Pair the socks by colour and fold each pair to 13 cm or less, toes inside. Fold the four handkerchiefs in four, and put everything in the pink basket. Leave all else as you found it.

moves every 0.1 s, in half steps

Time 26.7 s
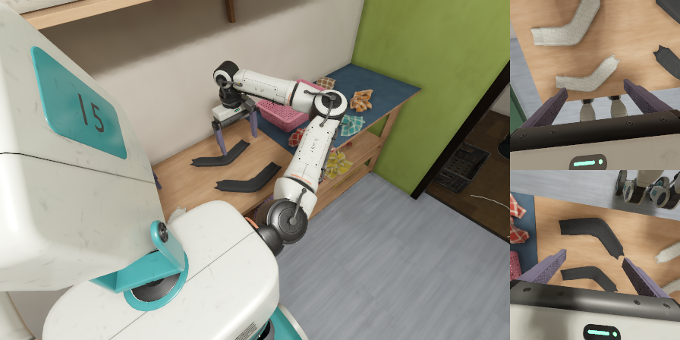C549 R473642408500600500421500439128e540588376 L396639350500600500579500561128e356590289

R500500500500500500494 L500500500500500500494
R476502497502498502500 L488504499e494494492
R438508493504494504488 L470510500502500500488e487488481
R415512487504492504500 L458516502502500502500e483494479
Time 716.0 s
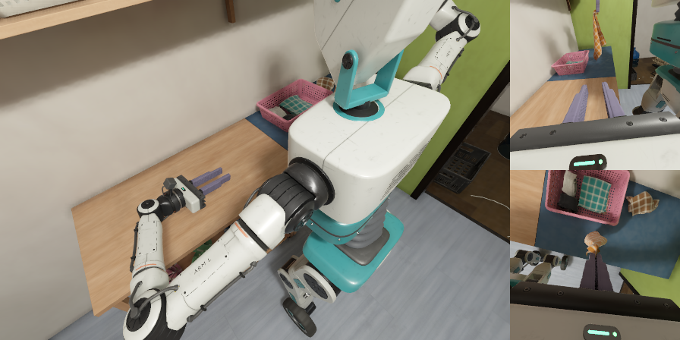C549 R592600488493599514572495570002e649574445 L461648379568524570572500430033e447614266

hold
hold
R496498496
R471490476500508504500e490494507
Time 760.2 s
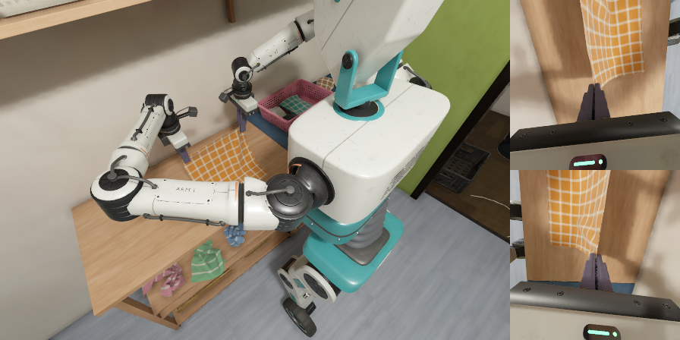C549 R472649439486598511441483579002e551553438 L421649399493598517561517423002e430582312

R476534531506500506500e487532513 L476532531508500506500
R476532531506500506500e487532511 L476532531508498504500
R476532531508500506500e489536513 L476534529508498504500
R476532529508500506500e487534509 L478534529508500506500
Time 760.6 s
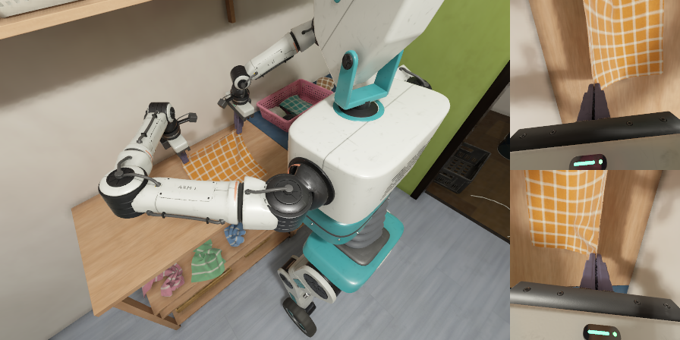C549 R467657445482597515441477578002e548561442 L416657406490597522561523424002e430585316

R479532527508500506500e487532509 L478534529508500506500
R479534527508500504500e489536509 L479532527508500504500
R481534527506502504500 L481532525508500504500
R483530523506500506500 L483530523506498506500
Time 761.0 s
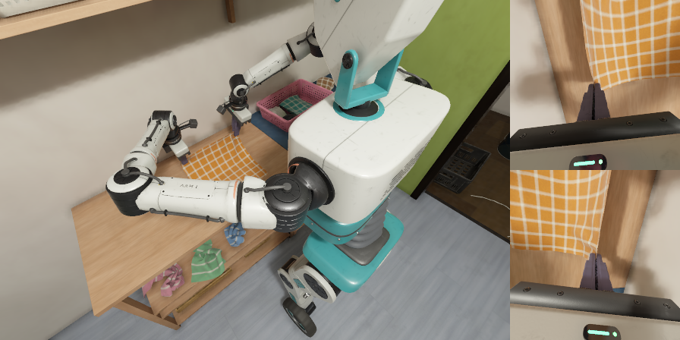C549 R462664451479596520443471577002e546568443 L411664411486595526560529425002e430589319

R489516513 L489518515504498504500
R498506504
hold
hold
hold
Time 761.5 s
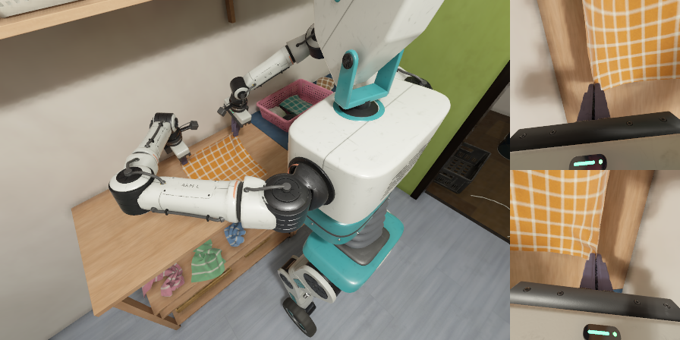C549 R462665452477595521443469576002e545570443 L411665413485595527560531426002e430590321

hold
hold
R511500487502500500500e508496504 L515500481502500502500
R522502471504500502500e514490509 L528500463504500502500
R528500465504500502500e514482505 L532500458504498502500
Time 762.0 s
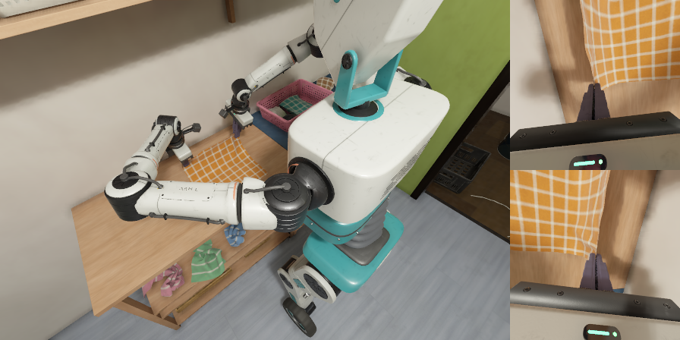C549 R464666449476595523443468575002e547569444 L414665409484594529560533427002e429590315

R528500465504500502500e510478499 L532502458504498500500
R528504465504498502500e506476494 L532504460504498500500
R528506463504498502500e504478494 L530504460504498502500
R528508463504500502500e504490498 L530510460504500504500
